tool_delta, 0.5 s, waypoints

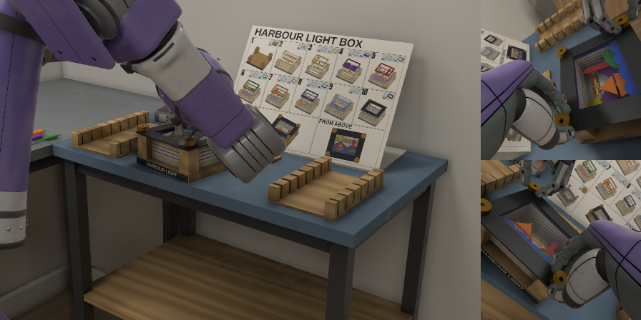R -98 412 1272, -1 100 -1, 49 1 87, 17, tips 17 34 124, 24 64 125, 7 67 125, -10 41 58. L -124 411 1459, 0 100 1, -91 0 42, 17, tips 17 -31 124, 24 -62 125, 6 -64 125, -10 -41 58. Base. Camera 503, 1 34 94, 100 -2 0

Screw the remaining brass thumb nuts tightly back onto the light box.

R498501500499499512504t499498500i500502500m500502500r500499502 L500498499501500513505t499502499i500497500m500497500r500501502 B500500500
